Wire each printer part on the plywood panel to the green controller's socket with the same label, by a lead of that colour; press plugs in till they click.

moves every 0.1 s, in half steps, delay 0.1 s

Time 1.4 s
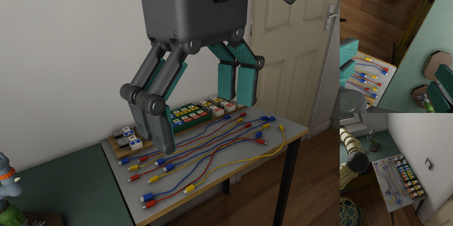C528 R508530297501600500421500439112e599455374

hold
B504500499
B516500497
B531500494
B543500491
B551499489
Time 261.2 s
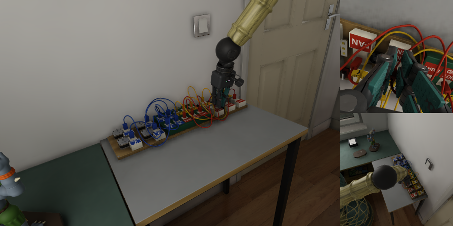C528 R543597449489597521413501451010e624449418

hold
hold
R505500498500488500500
R513502497500476500500
R521504497502468501500
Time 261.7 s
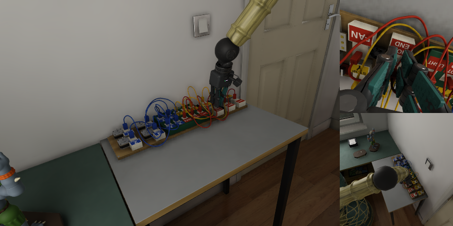C528 R543597450487597521416500446010e627449418

R526502498500464500500
R526500497500462500500e568522521
R526500497500462500500e570526522
R523502498500462500500e564528519
R516500499500466500500e556528517
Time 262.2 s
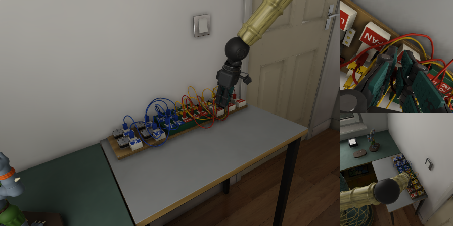C528 R550597449480597516438500421010e643454423

R504500502500480500500e532520512
R493500505
R478500509
R472498511500500500500
R472500511
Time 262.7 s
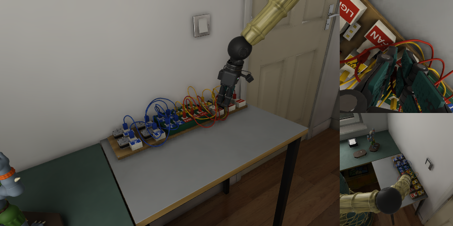C528 R549597450479597513449500414010e646458425

R474500507
hold
R494498499
hold
hold
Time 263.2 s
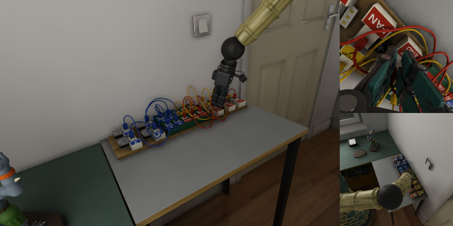C528 R544597452479597513449500414010e642459426

hold
hold
R500502500
R500506500498498499500
R500512500
R500516500499500497500
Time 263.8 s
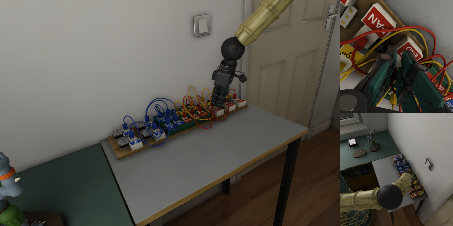C528 R544598452479597512449500414010e642459426

hold
R500512500
hold
hold
R500512500
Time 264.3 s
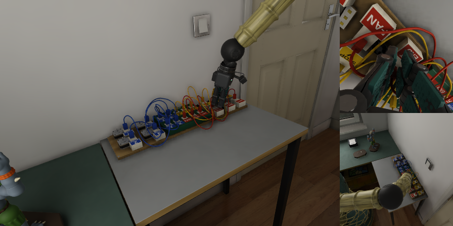C528 R544599452479597512449500414010e641460426

R500516500
R500524500497500496500
R500528500
R500528500
R500522500
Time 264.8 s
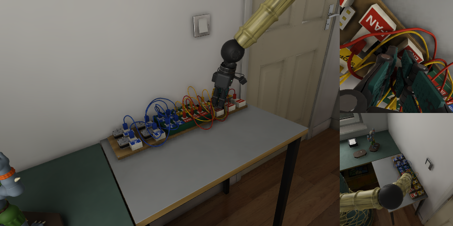C528 R544601452479597512449500414011e640461427

R500512500e498510504
R500502500499500497500e504504502
R500500500500500500500
hold
hold
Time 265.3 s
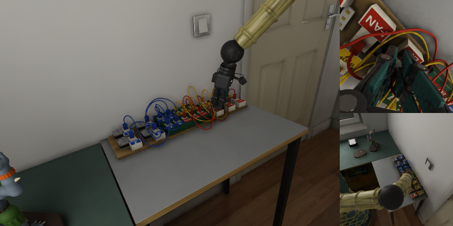C528 R544601452479597512449500414010e641461427

R500500500500500500512
hold
hold
hold
R499498497
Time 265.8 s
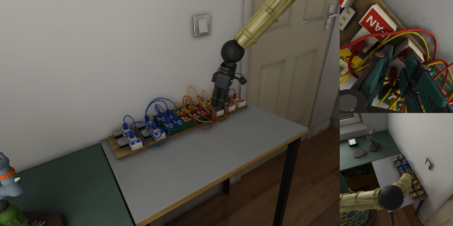C528 R544600452479597512449500414022e642461427

R503480495
R508454493
R513426488e542464479
R514410485e553460475
R517404484e557460473
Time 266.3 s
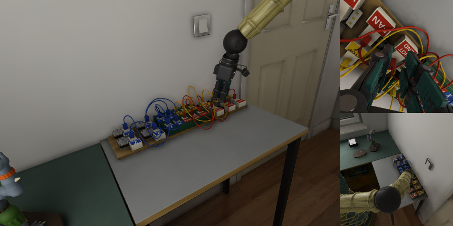C528 R547587449479597512449500414023e650454422

R517402484e557460468
R516406477e555462467
R516406472e553464466
R518408469e551464465
R519412467e549468465
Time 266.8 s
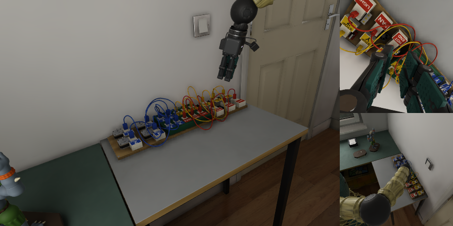C528 R551564444479597512449500414023e662445415

R518426469e543474468
R513444475e531482475
R505472487e514492489
Re503498499
R499500502
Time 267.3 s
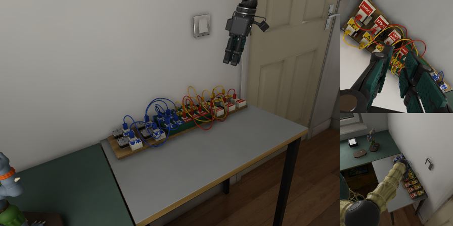C528 R555549438479597512449500414023e672439408

R500500500
hold
hold
hold
hold
